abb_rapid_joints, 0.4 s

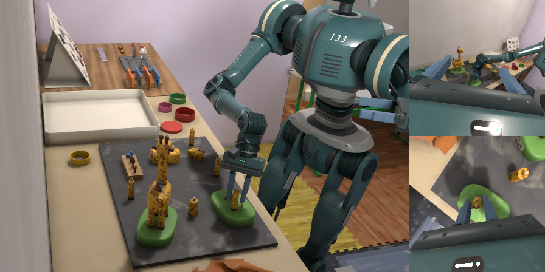R joints 50 2 -69 82 -144 84 36, 473 86 81, 28 17 -94, 54 -84 1, 28. L joints -16 33 58 134 -56 79 -44, 299 296 403, 56 -83 -7, -83 -54 -13, 110. Torso joints 462. Base. Camera 1291 849 845, -59 -66 -46, -78 63 9
T_ROB_R: MoveAbsJ [50.1,2.2,-69.2,82.3,-144.4,84.0,35.6], vmax, fine, tool0;
T_ROB_R: g_MoveTo 27.5;
T_ROB_L: MoveAbsJ [-16.4,33.4,57.5,134.0,-55.7,78.9,-44.3], vmax, fine, tool0;
T_ROB_L: g_MoveTo 110.0;
Set_torso [461.6];
Set_base [0.0,0.0,0.0];

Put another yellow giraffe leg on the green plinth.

T_ROB_R: MoveAbsJ [51.0,2.2,-68.6,83.4,-143.6,85.8,35.8], vmax, fine, tool0;
Set_base [-0.1,-0.1,0.0];
